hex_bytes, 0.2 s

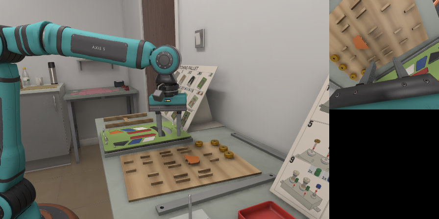R 5 230 645, 0 100 0, -100 0 9, 48. Camera 310, -1 24 97, 100 4 0

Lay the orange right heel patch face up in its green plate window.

97466387C7FC7F05DB915
